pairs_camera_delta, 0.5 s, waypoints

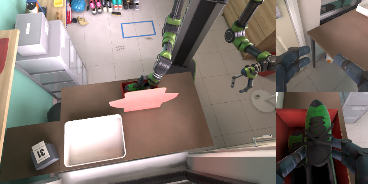R 21 -46 1107, -65 26 71, -15 -96 22, 38, tips 0 -33 144, 12 22 146, -12 22 146. L 640 -25 1030, -49 84 23, -82 -54 19, 43, tips 0 31 145, 12 -29 147, -12 -29 147. Base. Camera 1171, 3 -38 -93

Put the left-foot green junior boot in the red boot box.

R: position x=-3 y=+24 z=+59 rotation rx=+0.0 ry=-0.1 rz=-0.1 grip=-15 thumb thumb_x=+0 thumb_y=+19 thumb_z=-4 index index_x=+0 index_y=-17 index_z=-6 middle middle_x=+0 middle_y=-15 middle_z=-5 | L: position x=+0 y=+0 z=+0 grip=+1 thumb thumb_x=+0 thumb_y=+0 thumb_z=+0 index index_x=+0 index_y=+0 index_z=+0 middle middle_x=+0 middle_y=+0 middle_z=+0 | base forward=+0 left=+0 turn_left=+0.0
